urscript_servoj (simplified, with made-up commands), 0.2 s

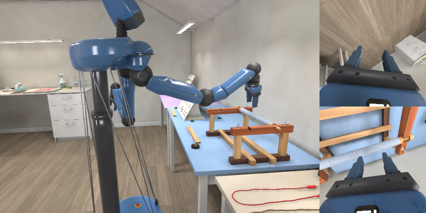R joints 6 62 61 17 -109 14, 758 -228 1091, 26 25 -93, 18 94 30, 55. L joints 104 0 142 0 -110 -69, -8 583 969, -12 51 -85, -54 69 49, 60. Torso joints 630. Base. Camera -149 -1210 1371, 30 93 -23, 95 -31 -3
right: servoj([0.1111, 1.0857, 1.0622, 0.2990, -1.8949, 0.2406])
right: rq_move(105)
left: servoj([1.8104, -0.0017, 2.4822, 0.0051, -1.9275, -1.2035])
left: rq_move(93)
set_torso([0.630])
set_base([0.000, 0.000, 0.0000])

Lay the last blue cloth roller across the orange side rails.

right: servoj([0.1195, 1.0858, 1.0692, 0.3336, -1.8913, 0.3826])
set_base([0.000, 0.000, -0.0001])
